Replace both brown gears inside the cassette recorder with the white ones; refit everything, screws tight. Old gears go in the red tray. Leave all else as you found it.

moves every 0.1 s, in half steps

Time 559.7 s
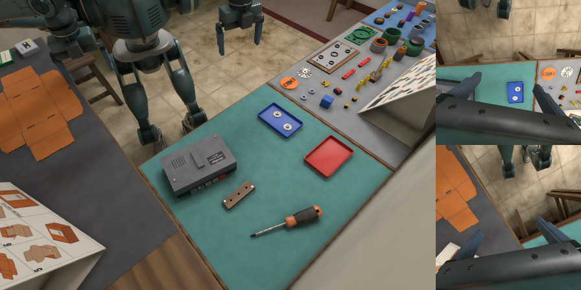C555 R398616397500600499592500539110e323573408 L511614419500600500592500539110e529571490

hold
R500500500500520500500
R500500500500552500500
R500500500500582500500e501484508
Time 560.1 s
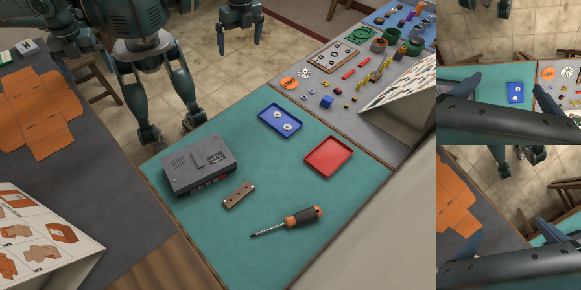C555 R398616397500600499599500515110e323572408 L511614419500600500592500539110e529571490

R500500500501602502500
R501500502501612502500e503476514
R501500502500616500500
R500500500500616500500
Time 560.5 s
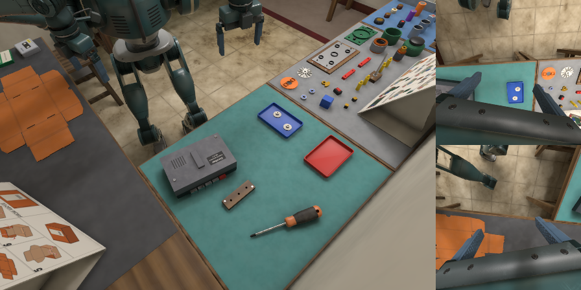C555 R398616397500600499580500440110e323568411 L511614419500600500592500539110e529571490

R500500500501616502500e502476516
R500500500501618502500
R501498502499618503500
R501500502500616500500e505474518
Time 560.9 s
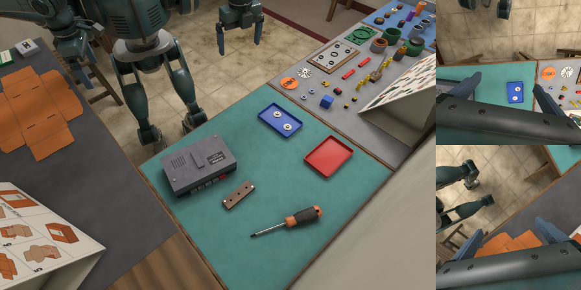C555 R397616398499600500509500400110e324563414 L511613419500600500592500539110e529571490

R502500499500616500500
R500500500501618502500e502486510
R500500500499618503500
R500500500499616503500e500502500
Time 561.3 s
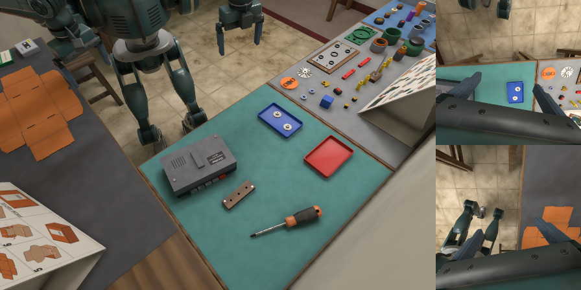C555 R397616397499600500432500427110e325559417 L511614418500600501592500539110e529571490

R501500502501616502500e496508495
R500500500500616500500
R500500500499616503500e498498501
R500500500499618503500
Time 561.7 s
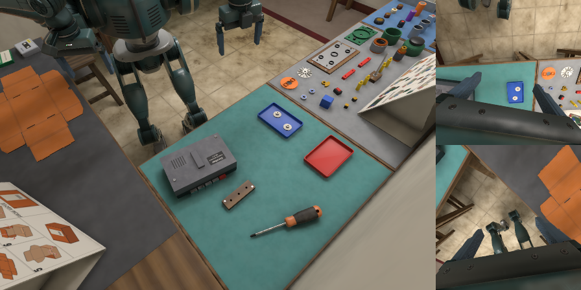C555 R398615398500600501400500502110e324560416 L511613419500600500592500539110e529571490

R500502500501616502500e497506497
R500500500500608500500
R500500500500594500460e497506497
R506496498504568499460
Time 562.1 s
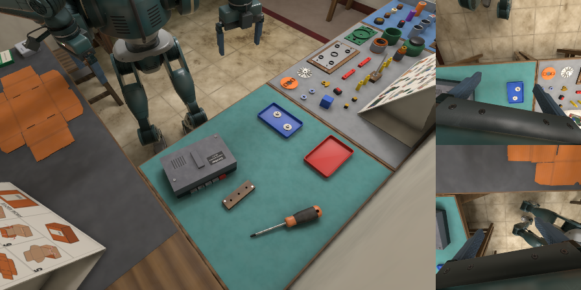C555 R398615398501600500426501567103e324560417 L511613419500600500592500539110e529571490

R514490492508536493460e502512489
R525482486513518484460e501514487
R532476483519514478465
R540472481520516475500
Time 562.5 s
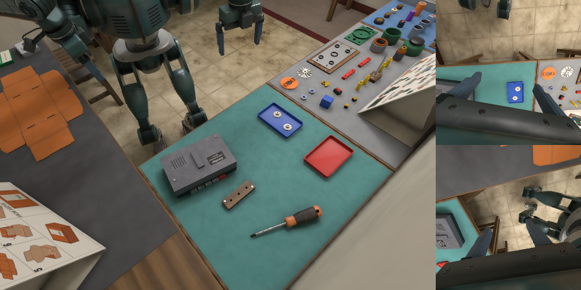C555 R403612395514598511438500578067e324563414 L511613419500600500592500539110e529570490

R541470478520516475500
R541470478520516473500
R541470478519516471500
R541470478516518470500
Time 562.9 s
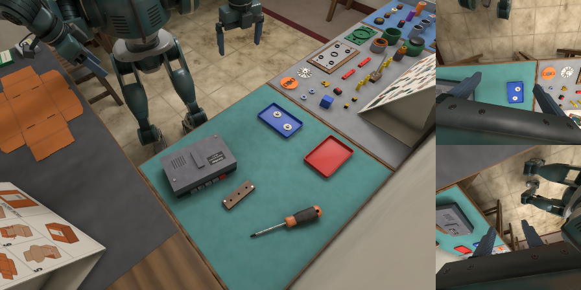C555 R412605390534592521447500585054e325565411 L511614419500600500592500539110e529571490

R541468478516518470500
R540468476516518470500
R538468477515516471500
R533474481512514474500
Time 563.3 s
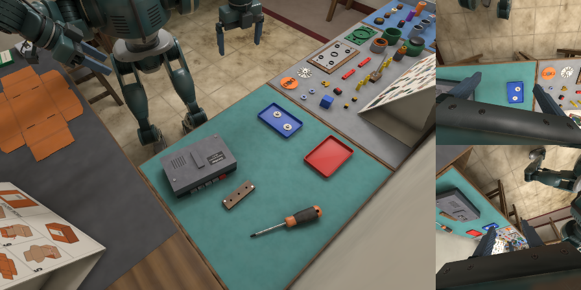C555 R420599386555580525458500591054e325569409 L511614419500600500592500539110e529571490

R527480486508510482500
R514488491505506490500
R507494495502504495500
hold
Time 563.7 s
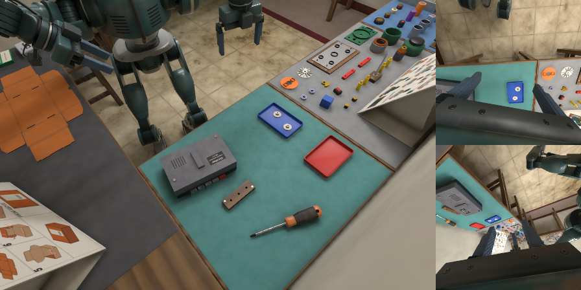C555 R423597384561575525462500593054e325570408 L511614419500600500592500539110e529571490

hold
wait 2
L502502495497498499500
L508506486494496496500
L514512475492494490500
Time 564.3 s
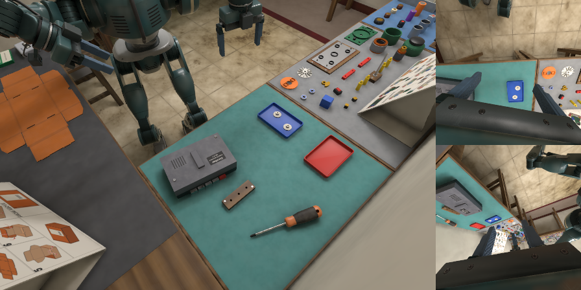C555 R423597384561575525462500593054e325570408 L512614417501600499592500540110e529571490

L519514467489492487500
L527516458483490483500
L532518449478488481500e495498491
L535518441474490478500e492494490
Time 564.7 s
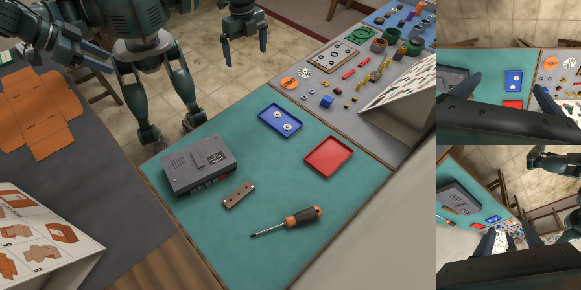C555 R423597384561575525462500593054e325570408 L517618409513598488588494547110e528571488

L538514432469490475500e493496488
L540510427467492474500e494500485
L540508420464496473500e494502483
L535504414459502471500e491500482
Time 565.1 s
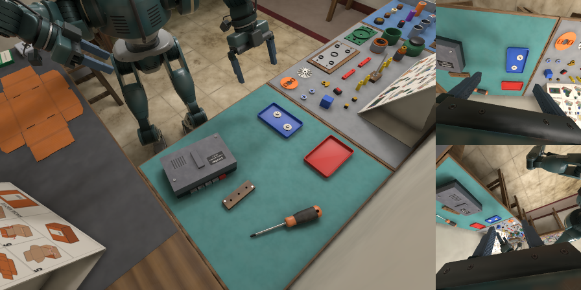C555 R423597384561575525462500593054e325570408 L525620394532589468584489553110e527570484

L530498409456508470500e491500482
L516492408455514472500e490500480
L501490408456522474500e490502478
L483492410458532473500e489502476
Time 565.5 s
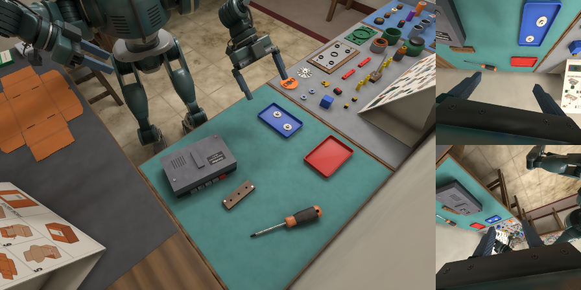C555 R423597384561575525462500593054e325570408 L530619375544568441586488549110e525570480

L461496414463542476500e487502477
L440498422467550481500e486502475
L422492425470556484500e489506476
L412472427469562486500e491508476
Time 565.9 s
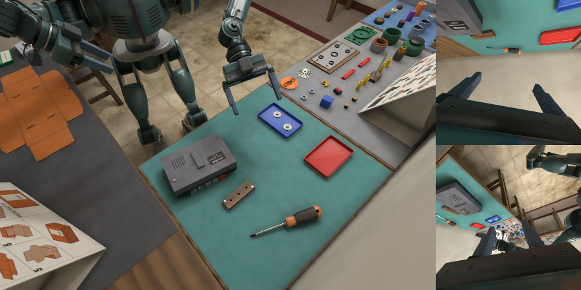C555 R423597384561575525462500593054e325570408 L519618358528544415596482522110e522571474

L405450431472566487500e491510478
L399444442476568488500e489512476
L396454456484568485500e487514473
L396476474492566479500e487518471
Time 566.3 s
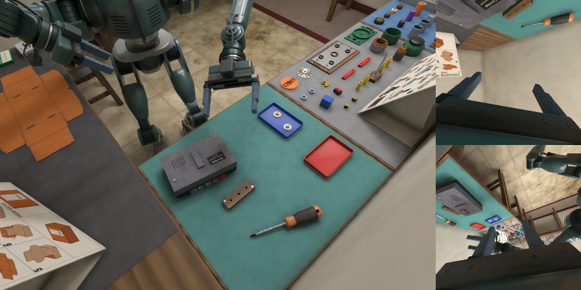C555 R423597384561575525462500593054e325571408 L499608346487528405594474480110e519573469

L407496491499564475500e487518471
L421522507508560471500e485518472
L440536517516554470500e485518472
L461554526524546467500e485518472
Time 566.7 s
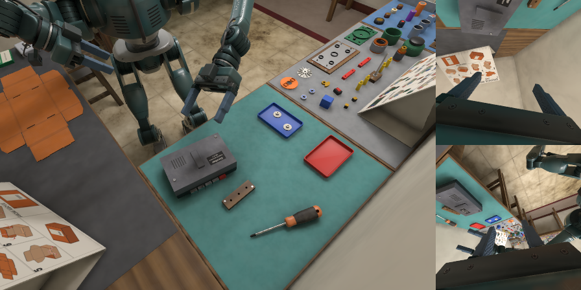C555 R423597384561575525462500593054e325571408 L482611346455539419570460441110e516576463

L482564531529538465500e484518474
L503568535533532464500e484518474
L521570539537526462500e482516475
L537566540537518462500e483514479
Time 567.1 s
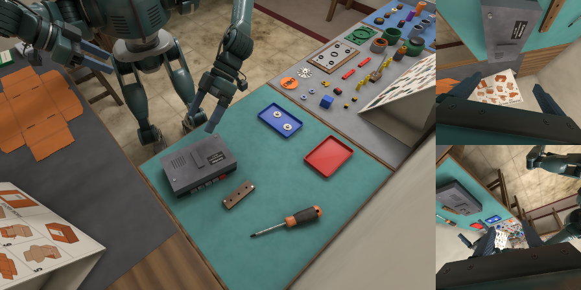C555 R423597384561575525462500593054e325570408 L482624352452567443543462418110e513580458

L546564542539512462500e483516479
L555554543540506463500e484516480
L560546544538502466500e485514482
L561536543535498467500e487512483
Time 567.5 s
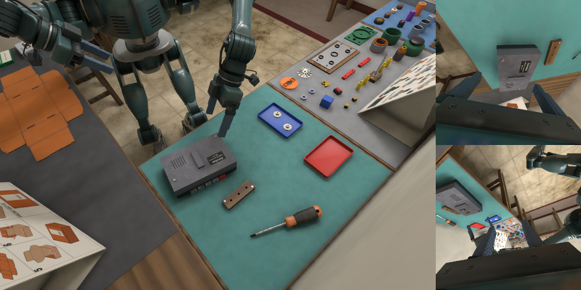C555 R423597384561575525462500593054e325570408 L492636361469590468531478407110e510583454

L558528540531496469500e488512485
L555520537528492472500e489510487
L550514535526492477500e489510487
L544510530524492480500e488512490
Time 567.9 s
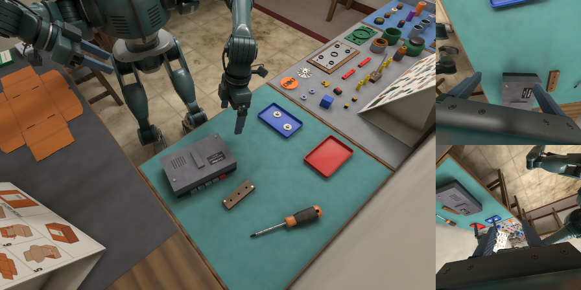C555 R423597384561575525462500593054e325571408 L504641370488598487532492406110e508585452

L536506527519492482500e492508490
L528504522514494486500e493502494
L521502516511496489500e492502497
L512500508506496493500e496502495
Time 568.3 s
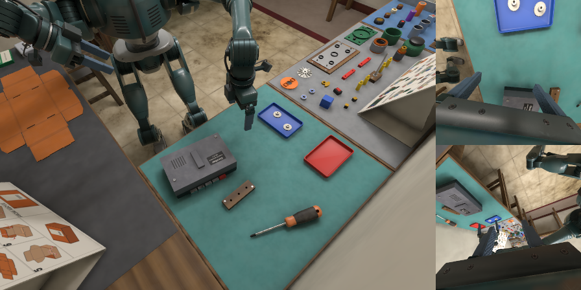C555 R423597384561575525462500593054e325571408 L510642374499600499536499407110e506587450

L504500505503498497500
hold
L500500500
hold
hold
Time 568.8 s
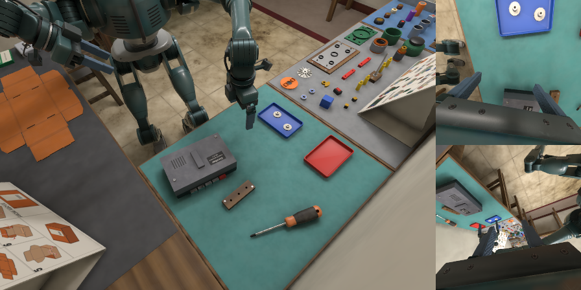C555 R423597384561575525462500593054e325570408 L511642375500600500536500407110e506587450

B504500500
B512501500
B524502500
R501502497 B536503500
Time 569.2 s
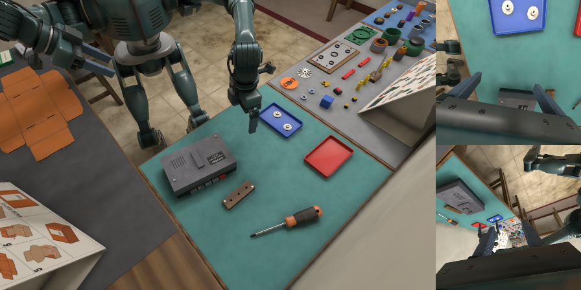C555 R426596378561575525462500593054e327570404 L513641369500600500536500407110e508587446

B547504500
B556505500
B561506500
B566506501
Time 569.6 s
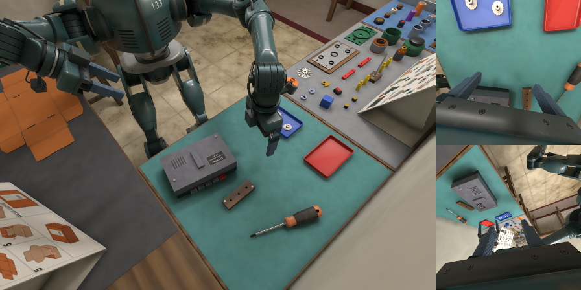C555 R437597357561575525462500593054e337570384 L525642348500600500536500407110e518587426

B568506501
B569506500
B567506500
B563506500
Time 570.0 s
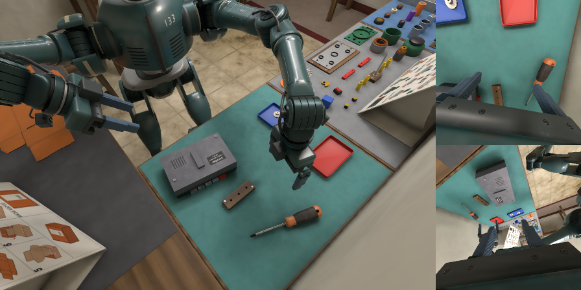C555 R450597332561575525462500592054e351570359 L538642323500600500536500407110e531587401

B557505500
B549504500
B539503500
B528503500
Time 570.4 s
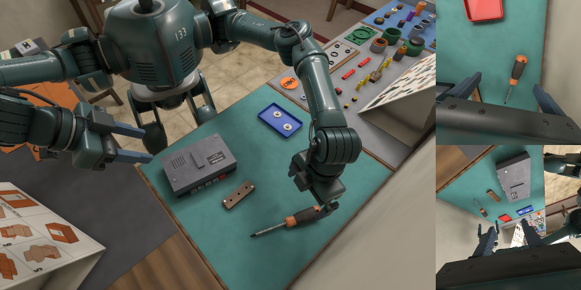C555 R459597315561575526462500592054e361570340 L547642306500600500536500407110e541587382

B516502500
hold
hold
hold
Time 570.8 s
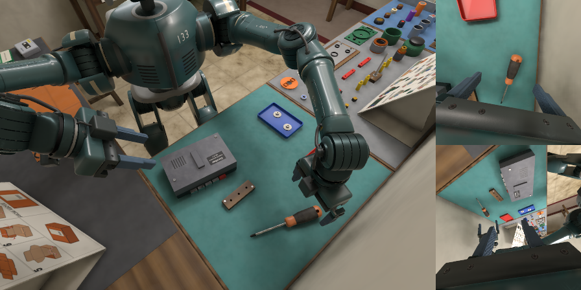C555 R460597313561575525462500592054e363571337 L548642304500600500536500407110e543587379

hold
hold
hold
L492500490500502500460
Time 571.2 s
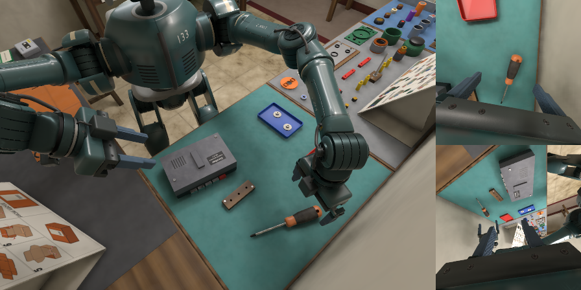C555 R460597313561575525462500592054e363570337 L548642304500600500536500407109e543587379

L487500482500502500460
L488500485500502500460
L496500495500502500460
L500500500500500500468
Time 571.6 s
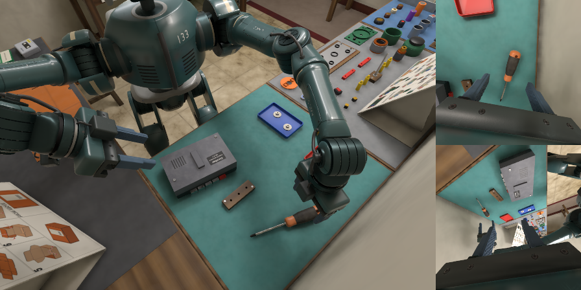C555 R460597313561575525462500592054e363570337 L546642301500600500535500406073e540588376

hold
hold
hold
hold
L492518495500502500500
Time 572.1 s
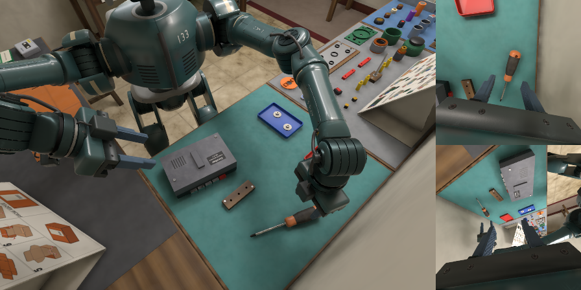C555 R460597313561575525462500592054e363570337 L546642301500600500535500406055e540588376

L482540487500504500500
L474568482500506500500
L474582482500506500500
L482580487
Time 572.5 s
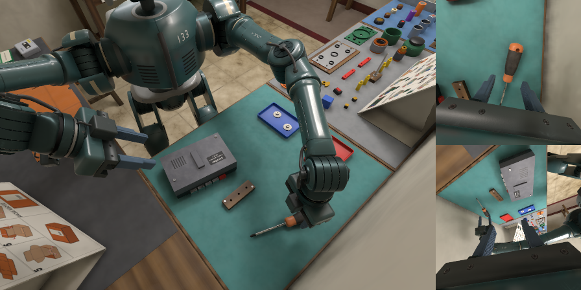C555 R460597313561575525462500592054e363570337 L542654298500600500532500405055e537595373

L491568493
L497550497
L497534499
L500516500
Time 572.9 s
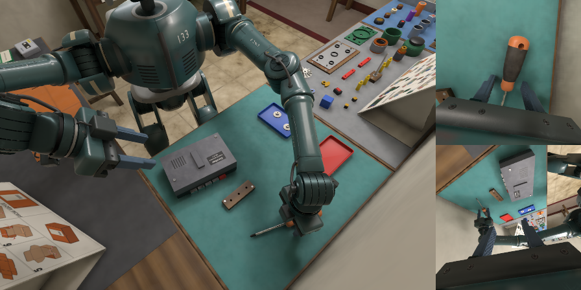C555 R460597313561575525462500592054e363570337 L540665297500600500532500405055e536601372

hold
hold
L500500500500500500460
L500500500500500500460
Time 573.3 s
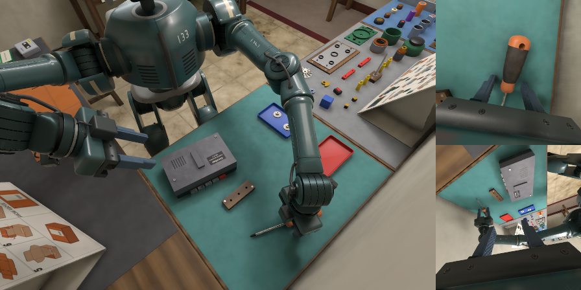C555 R460597313561575525462500592054e363570337 L541666297500600500532500405051e536601372

L500500500500500500460
L500500500500500500460
L500500500500500500467
hold
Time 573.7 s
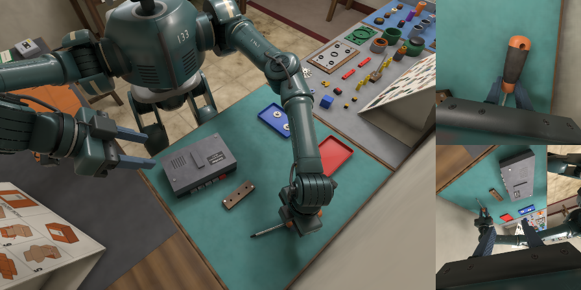C555 R460597313561575525462500592054e363570337 L540666297500600500532500405026e536601372

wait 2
L500482500
L499460503
L495436508
L486424518
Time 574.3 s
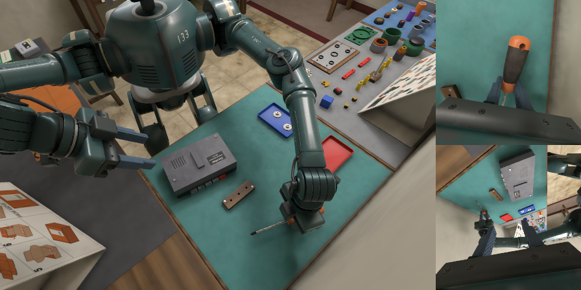C555 R460597313561575525462500592054e363571337 L540659298500600500532500405026e537597373

L477426530
L470436539
L473452536
L481470524500504500500
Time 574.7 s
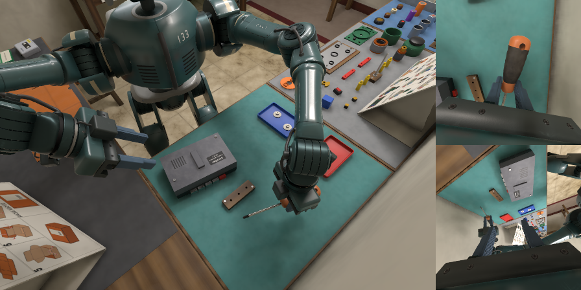C555 R460597313561575525462500592054e363571337 L535646305500600500532500405026e543586379

L489486511500524500500
L497494503500550500500
L500500500503582501500
L502502499500602500500
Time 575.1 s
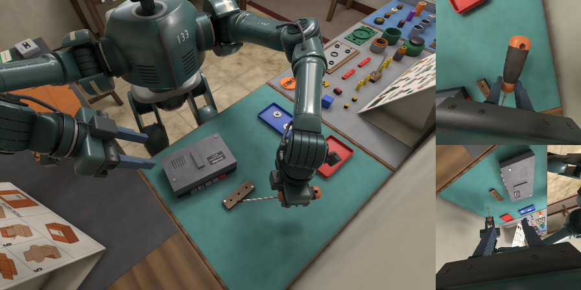C555 R460597313561575525462500592054e363571337 L533644306500600500498500400026e545585380

L500500500500610500500
L500498500500614500500e501500502
L500500500500614500500
L499500498500614500500
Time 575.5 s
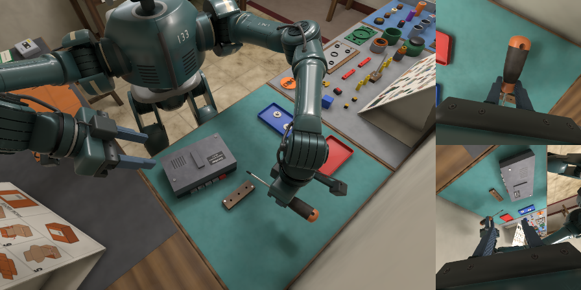C555 R460597313561575525462500592054e363570337 L533644306500600500427500432026e545586380

L500500500500614500500
L500500500500614500500
L500498500500614500500
L500498500500612500500
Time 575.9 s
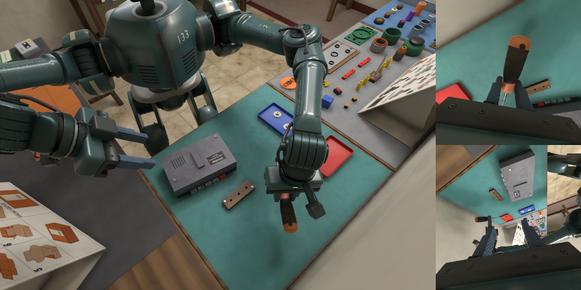C555 R460597313561575525462500592054e363570337 L533644306500600500400500507026e546588380

L500500500500594500500
L498500501500572500500
L488494507495544504500
L473488513488524509500
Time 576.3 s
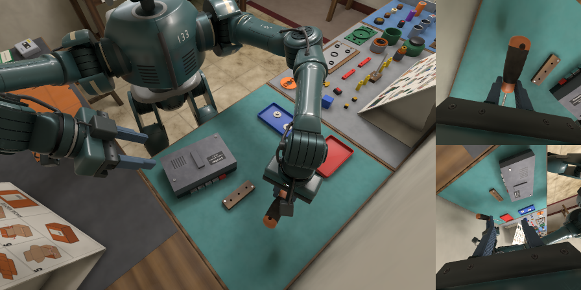C555 R460597313561575525462500592054e363570337 L532644307499600499418500557026e547589381

L460480518482518515500
L448476522479520519500
L441474525478522521500
L439474525479522523500
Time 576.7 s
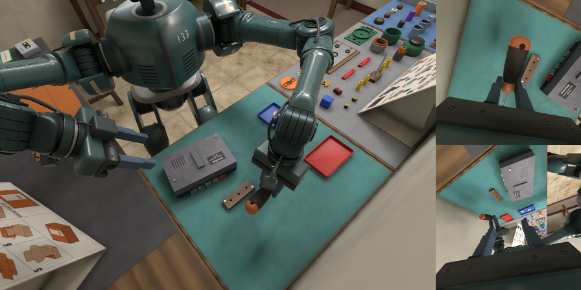C555 R460597313561575525462500592054e363571337 L522639311486598485427500569026e556589389

L440472527479522523500e533502535
L442474527480522525500e530506534
L440472527480524527500
R503500501 L440472527482524526500
